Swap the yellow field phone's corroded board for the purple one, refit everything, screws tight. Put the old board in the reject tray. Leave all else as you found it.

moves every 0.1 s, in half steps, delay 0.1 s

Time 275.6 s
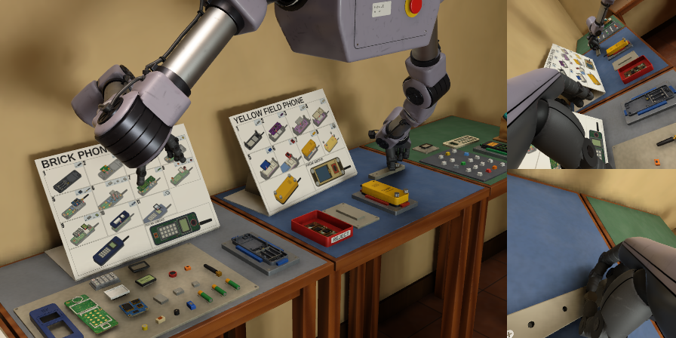C521 R606686727500600500521500598003t515533609i522558610m505543574r489540566l473538559e604593634 L442621575514598511435517426096t515512623i526395624m505394625r484394622l460398603e449569479

Rt502513494i499489493
Rt501511495m500500497r500500497l500500497
R499498498t501509497i499489494m500500497r500500497
R500492500t501505499i499492497m500500497l500500498
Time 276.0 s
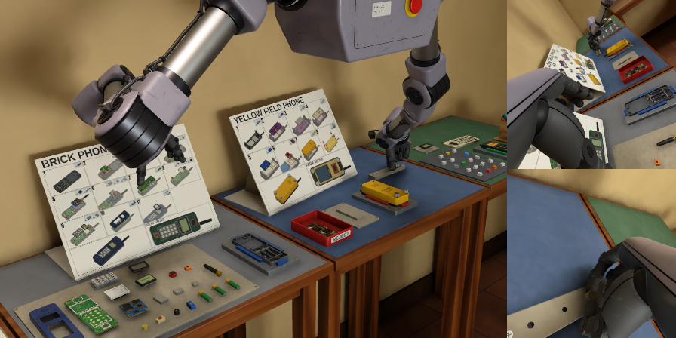C521 R606686727500600500522500598001t515534607i522558609m505543570r489540562l473538557e604594634 L442621575514598511435517426096t515512623i526395624m505394625r484394622l460398603e449569479

R502480499t502504499m500500497r500500497l500500498
R502460499t502503499i500493496m500500497r500501497l500500498
R498442494m500500497l500501498
R482442473m500500497r500501498l500501498
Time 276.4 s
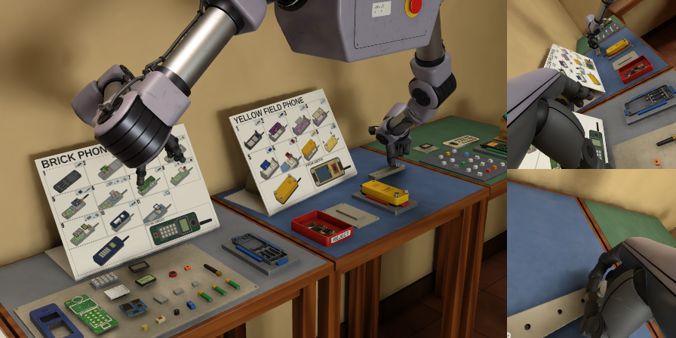C521 R606680726500600500522500598002t515533608i522557610m505543567r488541558l473538554e612593630 L442621575514598511435517426096t515512623i526395624m505394625r484394622l460398603e449569479

R466454445t501506498m500500497r500501498l500501498
R455478426t501508497i499492495m500501498l500501498
R449492417t502509497i500491495r500501499
R445500412t502510496i499490494m500501499r500501499l500501499
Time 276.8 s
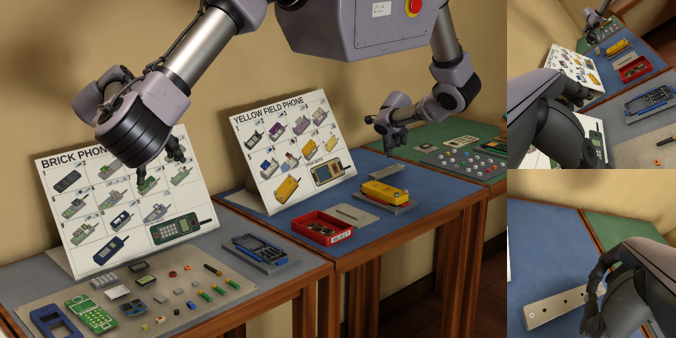C521 R600671716500600500522499598002t515533608i522557609m505544563r488542556l473539552e620593620 L442621575514598511435517426096t515512623i526395624m505394625r484394622l460398603e449569479

R447502412t503512495i499489493l500501499
R447502412i499488492
R448502414t503513495i499487492
R449502415
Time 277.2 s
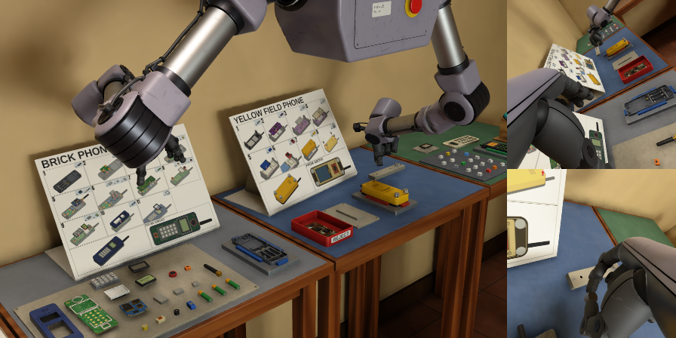C521 R587671695500600501522499598002t515534608i522557610m505545563r488543555l472540551e617597600 L442621575514599511435517426096t515512623i526395624m505394625r484394622l460398603e449569479

R449502417
R460506437
R474510459
R488510483
